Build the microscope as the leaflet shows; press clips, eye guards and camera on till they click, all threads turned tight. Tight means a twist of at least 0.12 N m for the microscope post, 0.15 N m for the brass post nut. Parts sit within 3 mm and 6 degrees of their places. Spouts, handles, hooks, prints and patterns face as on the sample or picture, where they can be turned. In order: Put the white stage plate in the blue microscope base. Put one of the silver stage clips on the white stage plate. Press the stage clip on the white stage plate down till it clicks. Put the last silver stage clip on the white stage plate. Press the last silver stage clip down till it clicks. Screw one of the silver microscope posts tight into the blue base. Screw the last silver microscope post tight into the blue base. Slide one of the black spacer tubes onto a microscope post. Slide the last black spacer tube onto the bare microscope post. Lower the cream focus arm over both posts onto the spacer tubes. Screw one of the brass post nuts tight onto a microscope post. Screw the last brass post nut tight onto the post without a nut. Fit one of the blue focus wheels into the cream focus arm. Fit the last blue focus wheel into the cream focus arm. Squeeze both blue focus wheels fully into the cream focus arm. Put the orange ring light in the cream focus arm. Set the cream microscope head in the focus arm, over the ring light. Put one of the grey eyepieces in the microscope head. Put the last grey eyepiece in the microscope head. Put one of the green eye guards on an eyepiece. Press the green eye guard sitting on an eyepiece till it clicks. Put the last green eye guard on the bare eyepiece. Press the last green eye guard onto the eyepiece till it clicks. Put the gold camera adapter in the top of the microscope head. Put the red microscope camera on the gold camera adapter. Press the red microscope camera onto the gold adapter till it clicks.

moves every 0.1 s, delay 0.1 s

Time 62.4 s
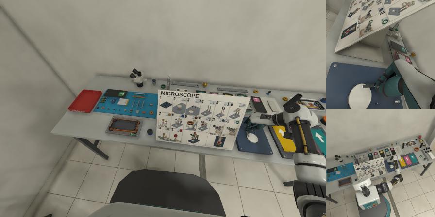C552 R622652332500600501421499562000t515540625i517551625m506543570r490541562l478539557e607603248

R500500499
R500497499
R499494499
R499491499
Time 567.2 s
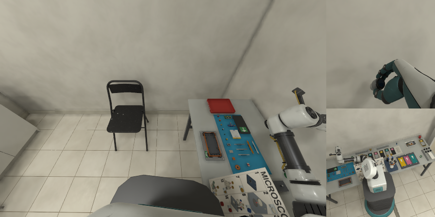C549 R668609325554577534584455469026t515526624i524566626m506567626r490542558l479541553e603608241

B464533454
B461536450
B458539445
B456542442
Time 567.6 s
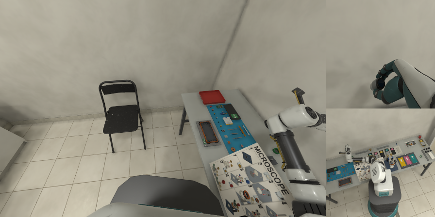C549 R669609325554577534584455469026t514526624i524566626m506567626r490542558l479541553e601609237

B454545439
B452546437
B451547436
B450547435
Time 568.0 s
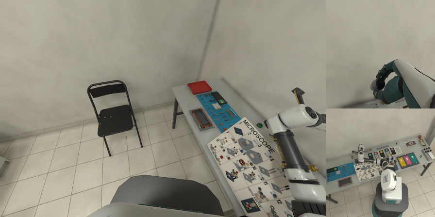C549 R669609325554577535584455469026t514526624i524566626m506567626r490542558l479541553e601609237

B451547436
B452547436
B453545438
B455543441
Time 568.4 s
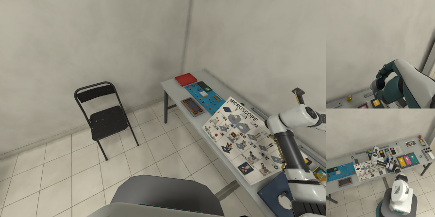C549 R669609326554577535584455469026t514526624i524566626m506567626r490542558l479541553e601609238

B457540444
B460538448
B463535452
B467531457
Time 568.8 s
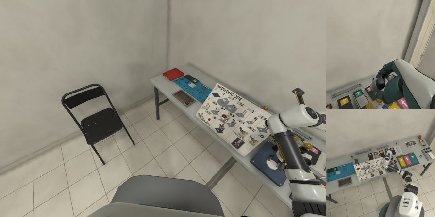C549 R669609325554577535584455469025t514526624i524566626m506567626r490542558l479541553e602608239

B471527462
B475522468
B480518475
B485513481
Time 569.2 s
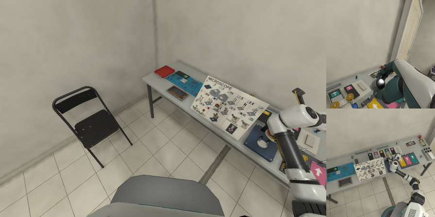C549 R670608326554576535584455469025t514526624i524566626m506567626r490542558l479541553e605609243

B490508488
hold
hold
hold
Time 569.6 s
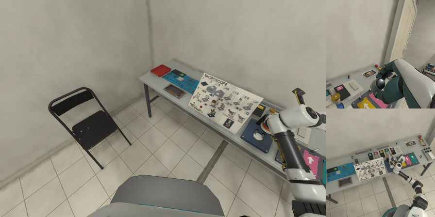C549 R670609326554577535584455469025t514526624i524566626m506567626r490542558l479541553e605608243

R492505501499496498500t502511498i499494498m500495498 B500500500
R484510500498491495500t502515497i499492497m500493497
R477516499497486492500t502517496i499491497m500492497r499501499l500500499
R476519499497483491500
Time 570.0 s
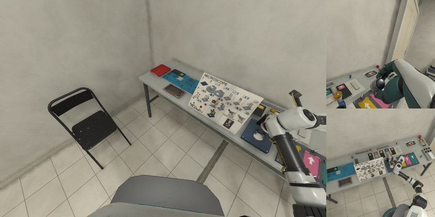C549 R666612325554575537584451476025t515526625i523566625m506566625r490542558l479541553e603610236

R475522499497482491500r500501498
R477523500497482491500l500500499
R481523504497484492500
R488524507497487493500
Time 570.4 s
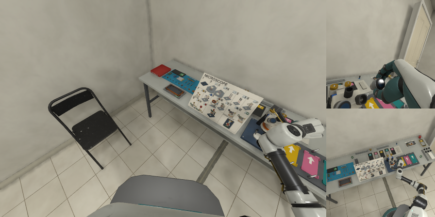C549 R657620326554570547580440497024t515526625i524565625m506566625r490543556l478541551e601612224

R496521509498492496500
R502517510499495498500
R504509507
hold
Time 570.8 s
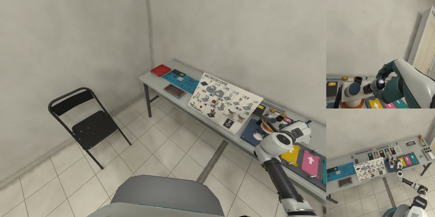C549 R656628329553569550577436506024t515526625i524565625m506566625r490543556l478541551e599614224

hold
hold
hold
hold
hold
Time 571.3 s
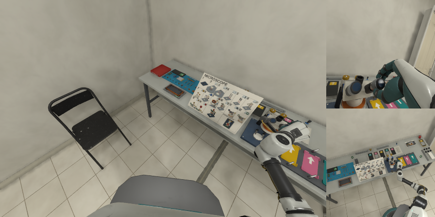C549 R657629330552569551577436507024t515526625i524565625m506566625r490543556l478541551e599614225

R499498501500500501500
R499499501499501501500
R500499501499501501500
R500500501
R501500502
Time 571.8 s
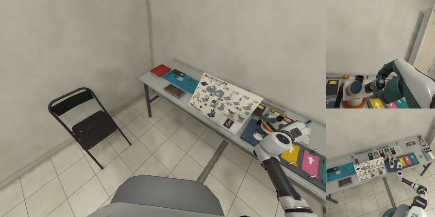C549 R657629330552570550578438507024t515526625i524565625m506566625r490543556l478541551e598615225

R501501502
R502502503
R502503503
R502503503
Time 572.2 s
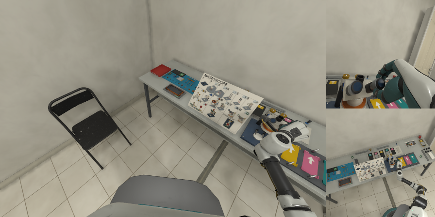C549 R658631331552570550578438507024t515526625i524565625m506566625r490543556l478541551e598615227

R501503503
R501502503
R502502503
R502502503
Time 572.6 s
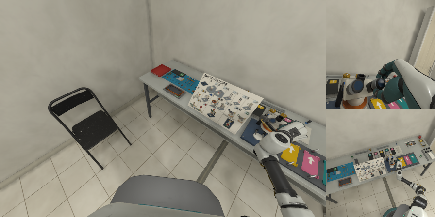C549 R659632332552570550578438507024t515526625i524565625m506566625r490543556l478541551e597616228

R502502503
hold
hold
hold
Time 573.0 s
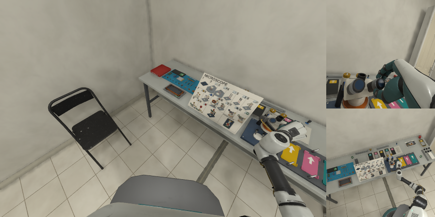C549 R660633333552570550578438507024t515526625i524565625m506566625r490543556l478541551e596616229

Rt502513497i499494498m500495498
Rt501504499i500498499m500498499
R499499500t500499500i500501500m500501500
Rt500497500i500503500m500503500
Rt500495500i500505500m500505500
Rt500492499i500509500m500509500r500498503l500499501
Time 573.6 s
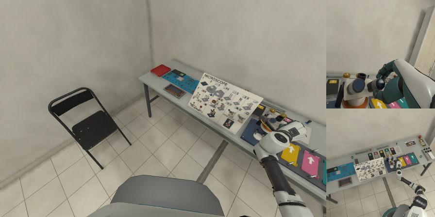C549 R660634333552570550578438507028t515524625i524567625m506568625r490543556l478541551e596616229

Rt500494499i500507500m500506500r500497504l501498505
Rt500497500r500498506l500499504
Rr500499503l500499503
Rt500501500r500500502l500500502
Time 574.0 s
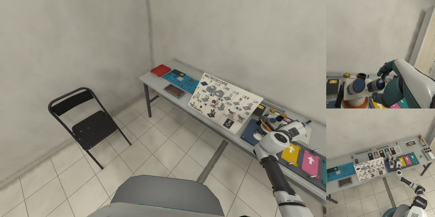C549 R660634333552570550578438507043t515517624i524575625m506575625r490540560l478540555e596616229

Rr500500502
Rl501500502
Rr500500502
Rr500500502l500500502
Rr500500502l500500502
Rr500500502
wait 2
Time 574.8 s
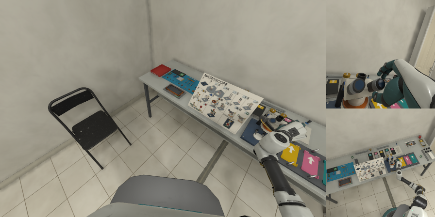C549 R660634333552570550578438507042t515518624i524575625m506575625r490540566l478539559e596616229

R492490493
R487483486499500501500
R487491477497500504500
R494508472493501508500
R501529469490502512500
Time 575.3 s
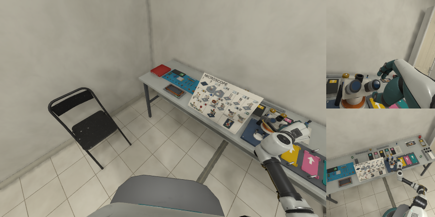C549 R657631327549573548580440508042t515518624i524575625m506575625r490540566l478539559e601612221

R506539469488503514500
R508543470487503514500
R508539473488503513500
R506530479490502511500
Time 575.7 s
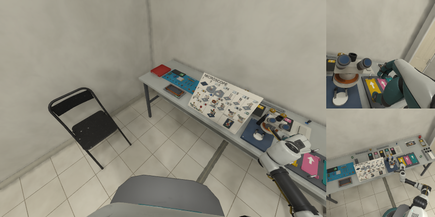C549 R659646314537587534589457513042t515518624i524575625m506575625r490540566l478539559e604607215

R504522485493502508500
R502511492
hold
hold
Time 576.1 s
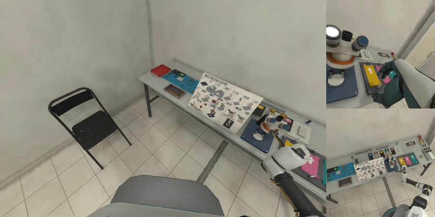C549 R660655309529592526593466514042t515518624i524575625m506575625r490540566l478539559e605607214

hold
B501498498
B505493495
B511485490
B518476484
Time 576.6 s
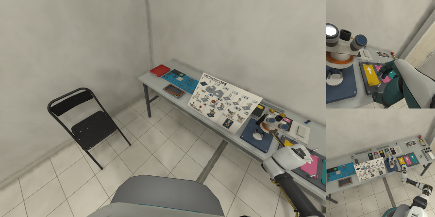C549 R661654309529592526593466514042t515518624i524575625m506575625r490540566l478539559e607607215

B524468479
B530461474
B533455470
B537449467
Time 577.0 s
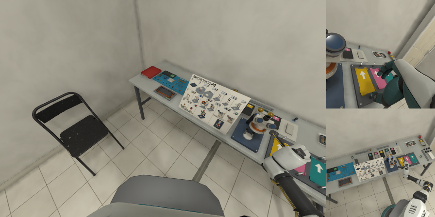C549 R661655309529592526593466514042t515518624i524575625m506575625r490540566l478539559e608607216

B539445464
B541443463
B541442462
B542442462
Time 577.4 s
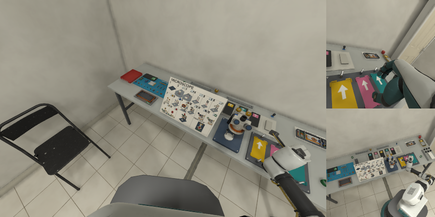C549 R661655309529592526593466514042t515518624i524575625m506575625r490540566l478539559e605607214

B541444462
R497498499500500500500 B539446464
B536449467
R499498499 B532455471
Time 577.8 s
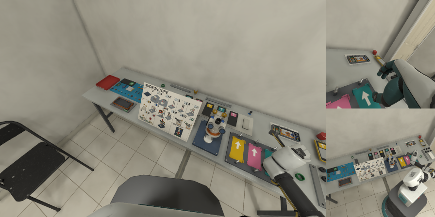C549 R660655308529592526593467515042t515518624i524575625m506575625r490540566l478539559e607606214

B529461474
B524468478
B518476483
B512484489
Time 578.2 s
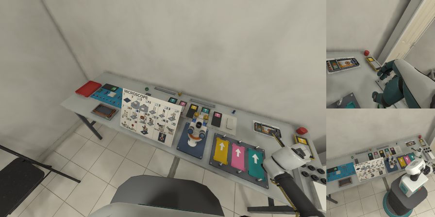C549 R659655308529592526593467515042t515518624i524575625m506575625r490540566l478539559e604606214

B506492495
hold
R498497499
hold
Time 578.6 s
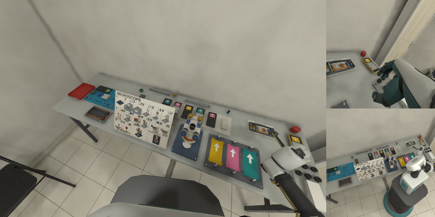C549 R659654309529592526593467515042t515518624i524575625m506575625r490540566l478539559e604606214

hold
hold
hold
hold
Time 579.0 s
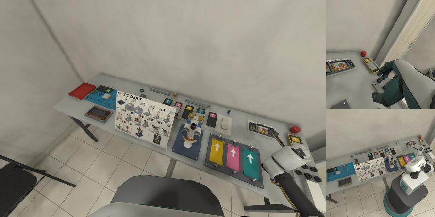C549 R660655309529592526593467514042t515518624i524575625m506575625r490540566l478539559e605607214

hold
hold
hold
R502511492497501504500t500496500i500504500m500504500
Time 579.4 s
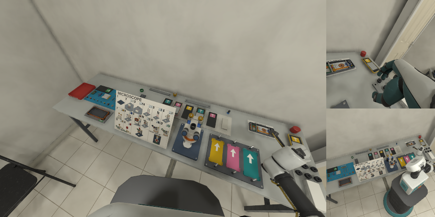C549 R660654309529592526593467514042t515518624i524575625m506575625r490540566l478539559e605606214

R505525484493501508500
R508538475489502512500
R508543472488502514500
R508544472488503515500
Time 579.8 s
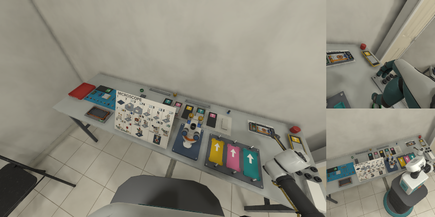C549 R662663303521596519596476515049t515515624i524579625m506579625r490540566l478539559e605606214

R507540474488503514500
R505531480491502511500
R503523485493501507500
R501511493
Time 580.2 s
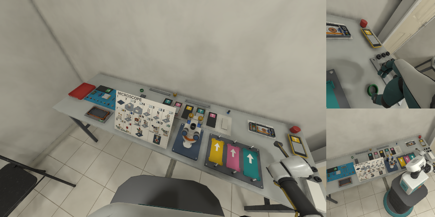C549 R664679293503600503599496514049t515515624i524579625m506579625r490540566l478539559e603608217

R500503497498500501500
hold
hold
hold
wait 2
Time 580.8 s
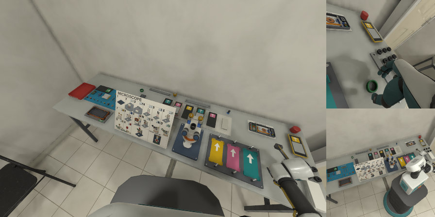C549 R665682290500600500599500514049t515515624i524579625m506579625r490540566l478539559e603609218

R500498502
hold
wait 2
R498505500
R498512500500501500500
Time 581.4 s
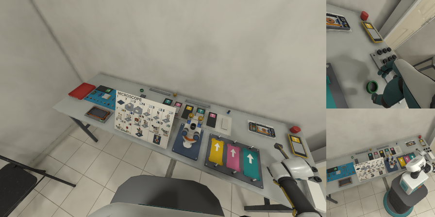C549 R665682291500600500599500514049t515515624i524579625m506579625r490540566l478539559e602610219

R498517500
R498516500
R498515500
R499512500500500500500
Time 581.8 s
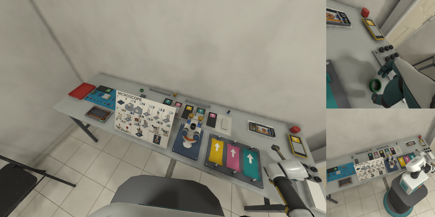C549 R664689291500600500599500513049t515515624i524579625m506579625r490540566l478539559e598614222

R499507500
hold
hold
hold
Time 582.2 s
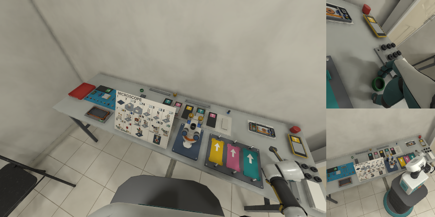C549 R664692291500600500599500513050t515515624i524579625m506579625r490540566l478539559e597615223

hold
Rt500506500i500495500m500496500
hold
Ri500495500m500495500
Rt500504500i500495500m500496500
Rm500496500
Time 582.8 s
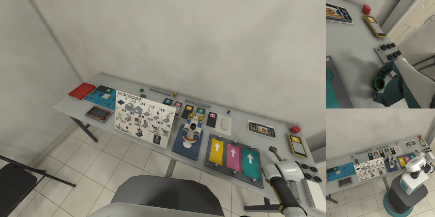C549 R664692291500600500599500513040t515520624i524575625m506575625r490540566l478539559e597615223

Rt500503500i500496500m500496500
Rt500504500i500496500m500496500
Ri500496500m500496500
Rt500499500i499500500m500496500
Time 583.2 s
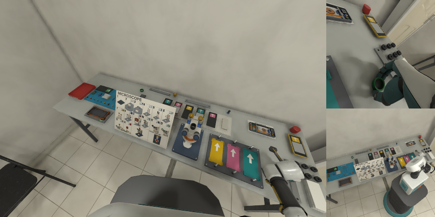C549 R664692291500600500599500513033t515522624i524569625m506570625r490540566l478539559e597615223

Rt500503500i499499500m500499500
Rt501507499i499498499m500499499r500500498l500500498
Rr500500497
Ri500497500m500498500l501500497
